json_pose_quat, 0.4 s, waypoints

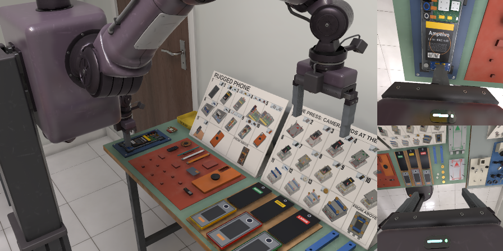R 426 -446 453, 0 0 -100, 0 -100 0, 110. L 351 421 31, 0 0 -100, 1 -100 0, 0. Base. Camera -194 -896 838, 48 74 -47, 82 -57 -6
{"right": {"position": [0.426, -0.446, 0.453], "rotation": [0.001, -1.000, 0.000, 0.001], "gripper": 0.110}, "left": {"position": [0.351, 0.421, 0.031], "rotation": [0.001, -1.000, -0.007, 0.000], "gripper": 0.000}, "base": [0.000, 0.000, 0.000]}

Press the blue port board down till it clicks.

{"right": {"position": [0.425, -0.446, 0.453], "rotation": [0.000, -1.000, 0.000, 0.001]}, "left": {"position": [0.351, 0.420, 0.025], "rotation": [0.000, -1.000, -0.008, 0.003]}}
